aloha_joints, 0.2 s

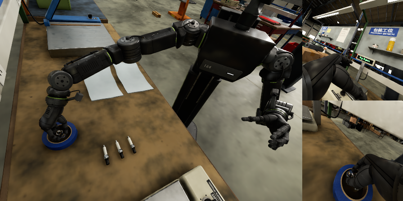R joints 68 49 -67 26 110 -49 -23, 637 -525 37, 6 30 -95, 98 -17 1, 7, tips 13 27 104, 13 55 105, 5 38 53, -9 35 47, -18 35 43. L joints 11 29 -17 138 17 -39 83, 485 73 263, 45 -87 -19, -85 -35 -41, 81, tips 13 10 103, 18 -89 104, 3 -89 105, -11 -90 102, -24 -88 86. Torso joints 689. Camera 809 -220 549, -69 -8 -72, -30 94 19
[0.200, 0.498, -0.301, 2.408, 0.302, -0.688, 1.447, 1.00, 0.013, 0.010, 0.103, 0.018, -0.089, 0.104, 0.003, -0.089, 0.105, -0.011, -0.090, 0.102, -0.024, -0.088, 0.086, 1.193, 0.863, -1.177, 0.461, 1.914, -0.862, -0.402, 0.08, 0.013, 0.027, 0.104, 0.013, 0.055, 0.105, 0.005, 0.038, 0.053, -0.009, 0.035, 0.047, -0.018, 0.035, 0.043, 0.689]

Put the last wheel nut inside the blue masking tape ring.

[0.199, 0.498, -0.301, 2.409, 0.302, -0.688, 1.447, 1.00, 0.013, 0.010, 0.103, 0.018, -0.089, 0.104, 0.003, -0.089, 0.105, -0.011, -0.090, 0.102, -0.024, -0.088, 0.086, 1.183, 0.781, -1.136, 0.301, 1.947, -0.874, -0.527, 0.00, 0.014, 0.037, 0.101, 0.015, 0.043, 0.102, 0.005, 0.038, 0.053, -0.008, 0.035, 0.047, -0.018, 0.035, 0.043, 0.689]
